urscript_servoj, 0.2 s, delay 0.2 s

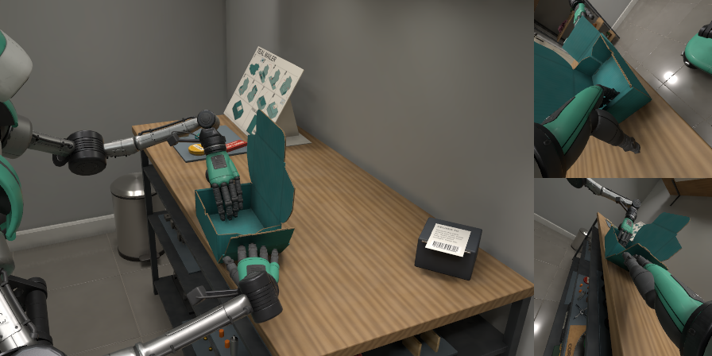R joints 30 49 -8 90 106 -74 -68, 534 -265 806, 15 39 -91, 32 85 42, 29, tips 56 104 75, 27 143 97, 5 152 103, -18 143 100, -40 124 84. L joints 67 21 -33 67 71 -93 -73, 614 131 800, 11 6 -99, 11 99 7, 95, tips 15 7 124, 21 -101 125, 4 -105 125, -12 -102 122, -28 -101 104. Torso joints 162. Base. Camera 216 -1054 1452, 37 83 -42, 91 -40 1
servoj([0.5309, 0.8575, -0.1322, 1.5650, 1.8543, -1.2859, -1.1810]) # right
rq_move(178) # right
set_thumb([0.056, 0.104, 0.075]) # right
set_index([0.027, 0.143, 0.097]) # right
set_middle([0.005, 0.152, 0.103]) # right
set_ring([-0.018, 0.143, 0.100]) # right
set_little([-0.040, 0.124, 0.084]) # right
servoj([1.1646, 0.3704, -0.5705, 1.1755, 1.2340, -1.6282, -1.2696]) # left
rq_move(2) # left
set_thumb([0.015, 0.007, 0.124]) # left
set_index([0.021, -0.101, 0.125]) # left
set_middle([0.004, -0.105, 0.125]) # left
set_ring([-0.012, -0.102, 0.122]) # left
set_little([-0.028, -0.101, 0.104]) # left
set_torso([0.162])
set_base([0.000, 0.000, 0.0000])

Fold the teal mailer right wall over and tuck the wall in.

servoj([0.8967, 0.6918, -0.3192, 1.3043, 1.8075, -1.5185, -1.2611]) # right
rq_move(176) # right
set_index([0.027, 0.144, 0.097]) # right
set_middle([0.005, 0.154, 0.101]) # right
set_ring([-0.019, 0.145, 0.096]) # right
set_little([-0.040, 0.125, 0.084]) # right
servoj([1.1672, 0.3628, -0.5961, 1.1612, 1.2068, -1.6261, -1.2688]) # left
rq_move(0) # left
set_thumb([0.015, 0.008, 0.124]) # left
set_index([0.020, -0.101, 0.125]) # left
set_middle([0.004, -0.108, 0.126]) # left
set_little([-0.028, -0.102, 0.104]) # left
set_torso([0.161])
set_base([0.000, 0.000, 0.0004])
